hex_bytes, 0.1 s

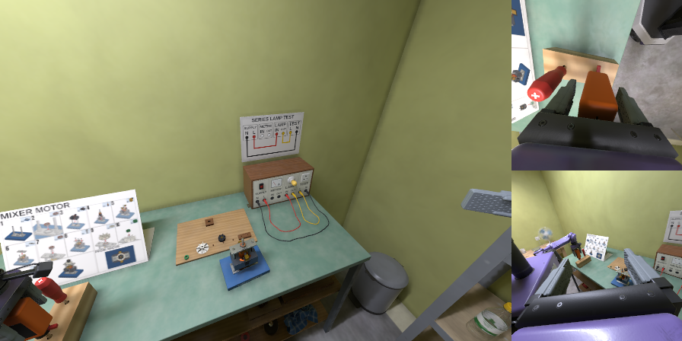R 265 147 129, -91 7 41, 41 -1 91, 94. L -549 520 188, 0 100 0, 35 0 -94, 72. Base. Camera 1512, 0 50 87, 100 0 0

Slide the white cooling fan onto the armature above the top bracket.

8008008008008008000008008008008008008003BA800800800
